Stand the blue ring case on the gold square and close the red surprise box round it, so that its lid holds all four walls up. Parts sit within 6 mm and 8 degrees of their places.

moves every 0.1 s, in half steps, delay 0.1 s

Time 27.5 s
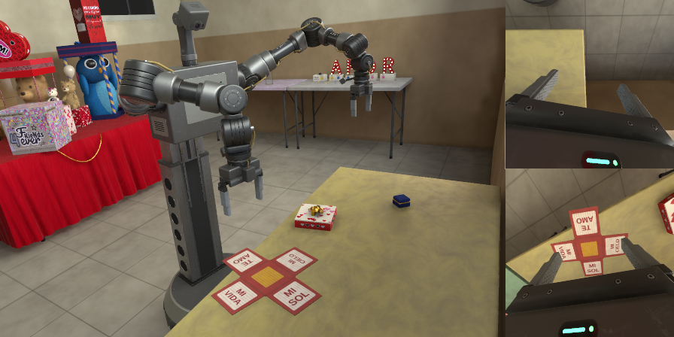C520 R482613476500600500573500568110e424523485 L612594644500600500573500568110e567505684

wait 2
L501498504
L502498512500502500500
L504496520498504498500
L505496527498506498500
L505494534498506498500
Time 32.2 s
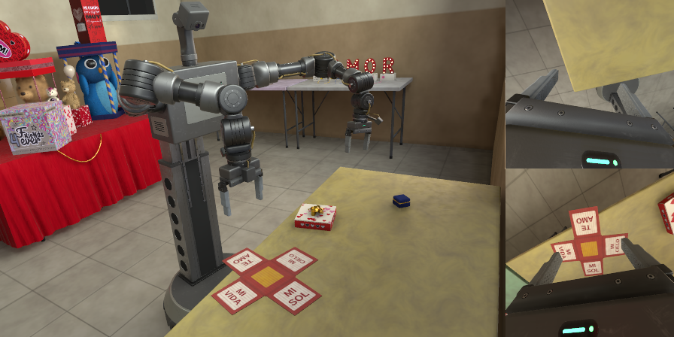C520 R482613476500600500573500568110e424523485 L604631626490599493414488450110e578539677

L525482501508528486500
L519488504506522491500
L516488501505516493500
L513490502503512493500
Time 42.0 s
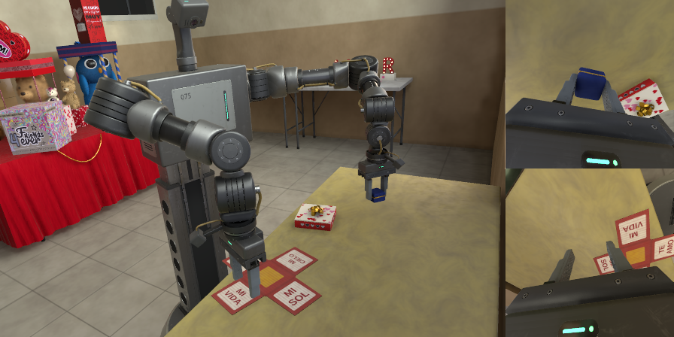C520 R483625405500600500440500580060e430528423 L583637517500600500405500469045e592542571

R510514500500448500500 L387500424500486502500
R510514500500448500500e511512502 L387498422498486500500
R510514500500448500500e508518500 L387500422500486500500
R510514500500448500500e508520500 L390500426500486500500
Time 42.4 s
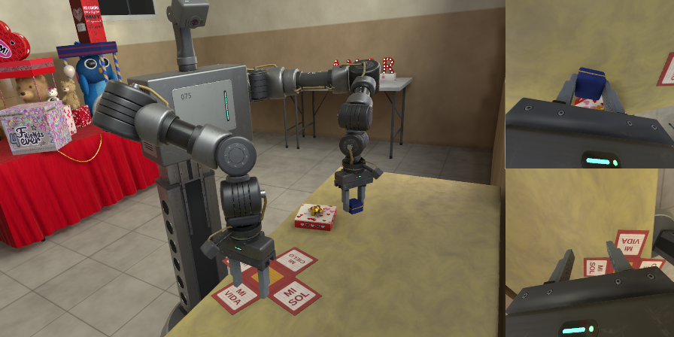C520 R486627405500600500415500553060e433531424 L561637501500600500408500460045e586544550

R510514500500446500500e511514502 L387500424500486500500e440490391
R510512500500446500500 L389500424498486500500e434484393
R510512500500448500500e511510504 L389498424500486500500
R510512500500448498500e509514502 L390498426500486502500
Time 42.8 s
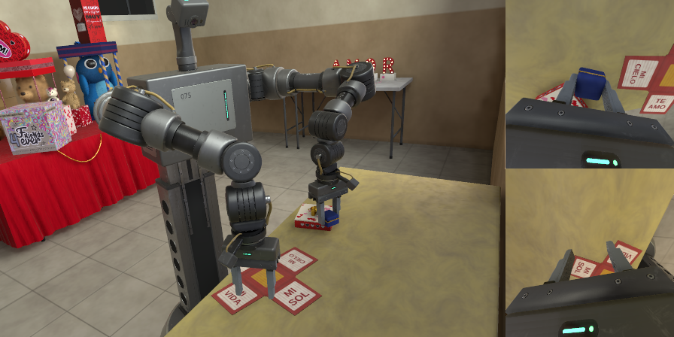C520 R488631405500600500401500513060e435533425 L535637484500600500413500450045e573542528

R511516502500448500500e511512504 L387500424500486500500
R510514500500448500500e511512504 L389498424498486500500e404490413
R510514500500448500500e511514504 L390500428498488500500e397490420
R508512500500450500500 L396500428498488500500e401500432
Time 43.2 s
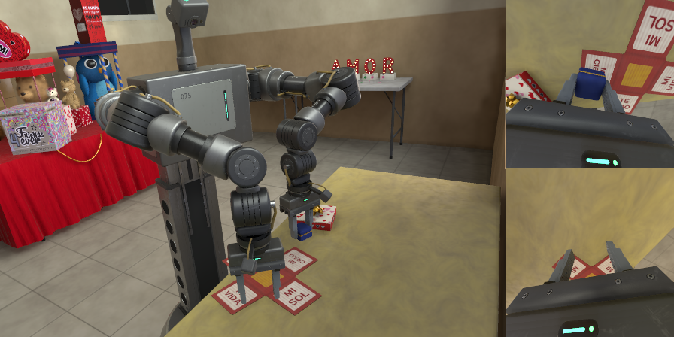C520 R490633405500600500402500480060e438536425 L515637470500600500418500443045e553542510

R510510500500452500500 L404506435500490500500e403514441
R508510500500456500500e506512501 L427522449500492500500
R508510500500462500500 L448540465
R506510501500470500500 L465554476498498500500
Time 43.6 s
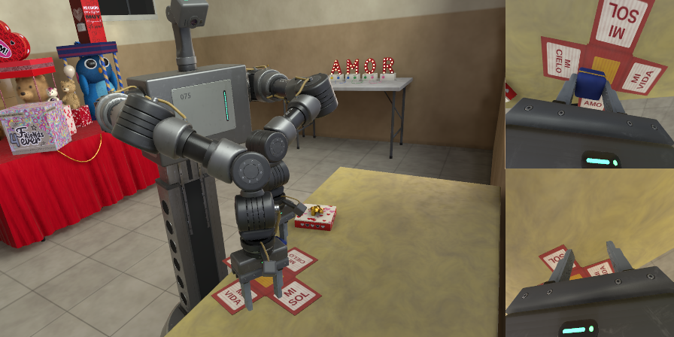C520 R491635405500600500413500451060e440538426 L499641459500600501421500438045e536546500

R506508501498474500500 L472560481
R504502501500482498500e500508502 L479554486
R504502501500486500500 L484544489
L491524494
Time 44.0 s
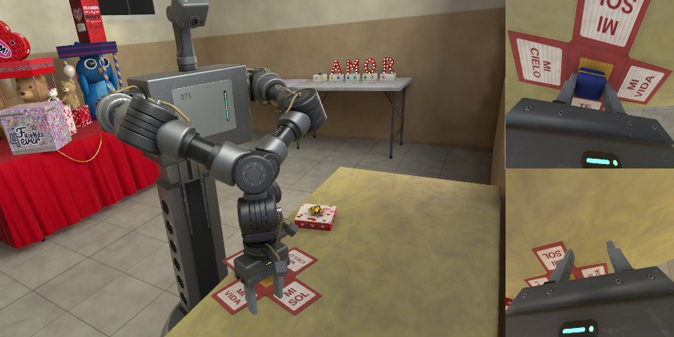C520 R492637406500600500421500439060e441539427 L494653456500600500422500438045e529555498

L497506496
L500500502
hold
hold
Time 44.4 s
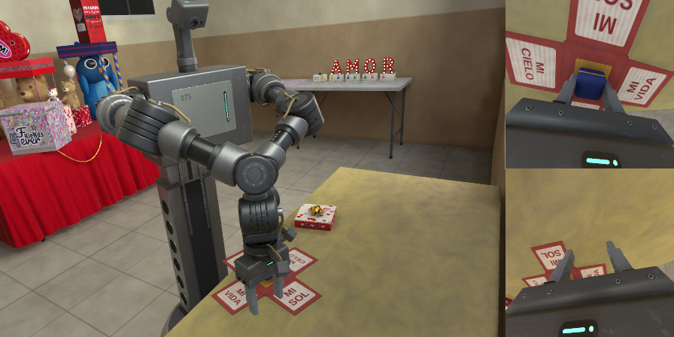C520 R493637405500600500422500438060e441539427 L494654455500600500422500438045e528556498

L498506500
L498512498
hold
L500506500500498500527
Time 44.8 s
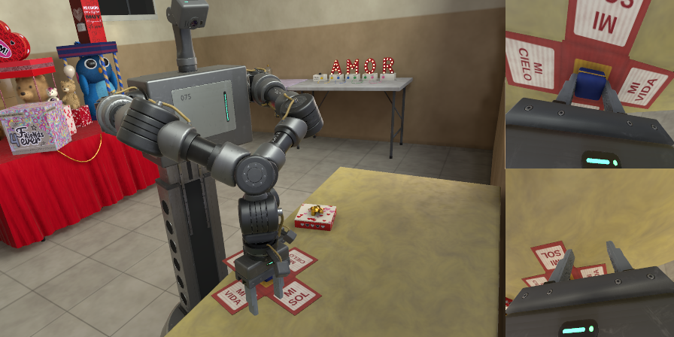C520 R493637405500600500422500438060e441539427 L494655455500600500421500438045e527557497

hold
hold
hold
R505500503 L497498505
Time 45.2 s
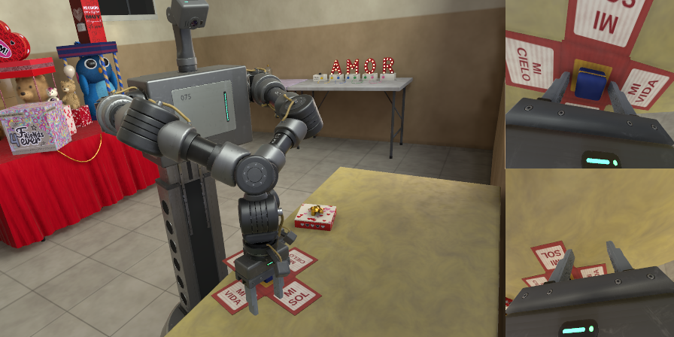C520 R493637405500600500422500438060e441539427 L494656455500600500422500437072e527558497

R528508517 L482490524
R556518534 L462482548
R574526547 L446480570
R581528549 L437484584
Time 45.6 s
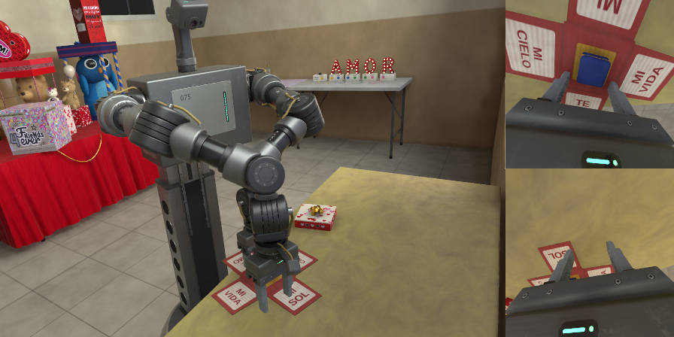C520 R504641412500600500422500438060e450543433 L486652465500600499422500437072e529557498

R581530549 L430492591
R576534546 L427498594502502500488
R560542537 L433502584
R541550525 L446508568e466510492
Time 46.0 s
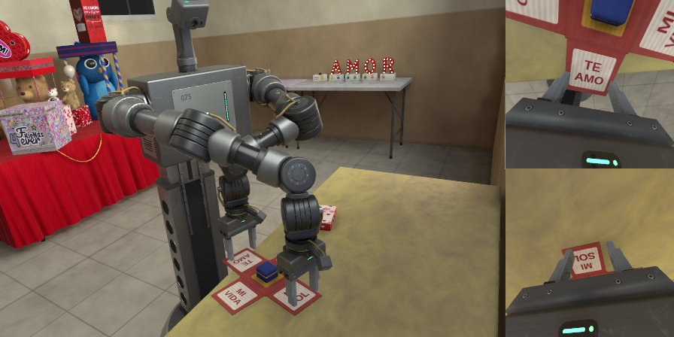C520 R517647420499600500422500438060e465553447 L473652481500600500422500438063e526560497

R521556512 L464524546e470506494
R509556504 L477534527e473510495
R502540500 L490530512
R502522498 L496518503
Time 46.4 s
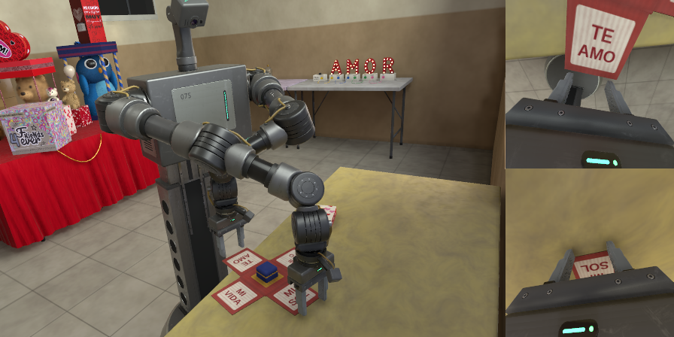C520 R520657422500600500422500438060e470564456 L467657488500600500422500438060e521562496

hold
hold
hold
hold
hold
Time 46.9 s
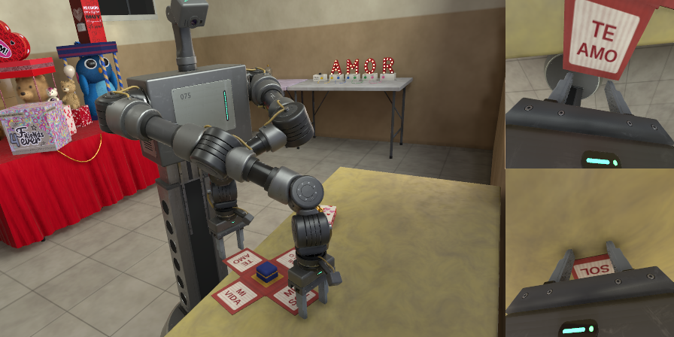C520 R520658422500600500422500438060e470565456 L467658488500600500422500438060e521562497

L502500500
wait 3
R494510503495496497500 L504500497505504503500
R493504505491492494500e465480448 L505500495507508507500
R493502507491492494500e461484448 L506500491510508508500
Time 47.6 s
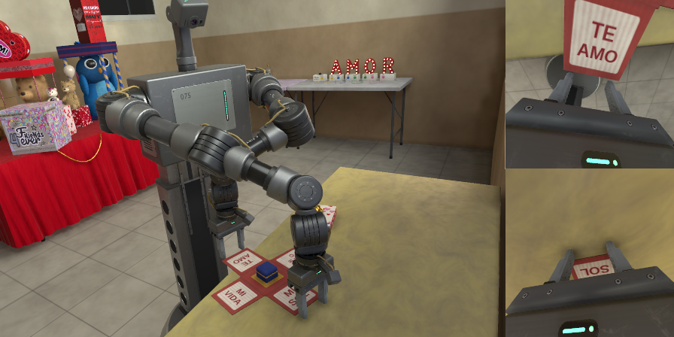C520 R520658422503600496423500436060e467563451 L468658488498600503420500440060e522562497

R494502509493494493500 L504498491509504506500
R493496507493496485500 L503490495517500503500
R494488509495500476500 L506482497524498499500
R495482507498508478500 L503480493522492498500
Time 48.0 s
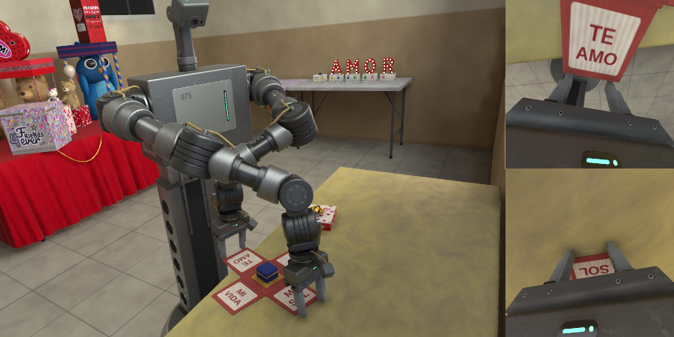C520 R520657423514599490424504435060e456559439 L468657488494599515419504441060e523562497

R495482507502514489500 L503484493509486496500
R495486507506510511500 L505488495489488496500
R494484509510502529500 L511484494471494497500
R493472518514496530500 L514472489468502494500
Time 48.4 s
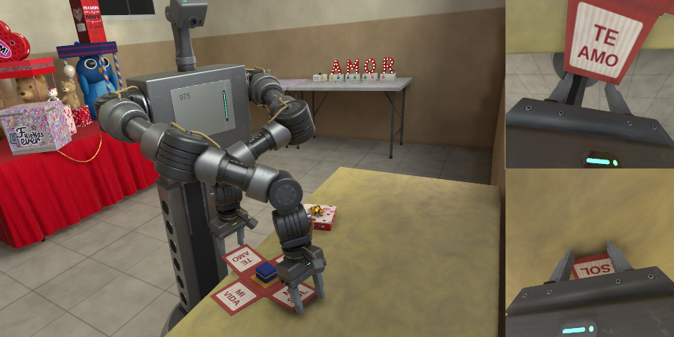C520 R519654422510599492420503440060e458558440 L468654487494599512423503436060e524560497

R490458522516494521500 L517460482473506489500
R479450527515496513500 L519452474481504487500
R470448532512498510500 L524448465483502487500
R462454544514500509500 L534454453478500482500e486438492
